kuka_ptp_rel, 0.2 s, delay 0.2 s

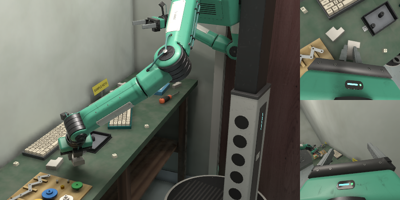R joints -5 4 -6 117 76 -55 120, 510 -44 378, 50 86 -2, 86 -50 -4, 110. L joints -31 50 19 62 -74 55 -94, 283 711 63, 47 -30 -83, -53 -85 0, 18. Torso joints 902. Camera -617 1539 801, 51 -76 -40, -83 -55 -1

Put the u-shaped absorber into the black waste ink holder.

R: PTP_REL {A1 -0.06, A2 0.02, A3 0.02, A4 0.07, A5 0.04, A6 0.00, A7 -0.02}
L: PTP_REL {A1 -0.11, A2 -0.02, A3 0.07, A4 0.09, A5 0.01, A6 -0.03, A7 0.00}
L: GRIP(17.7)
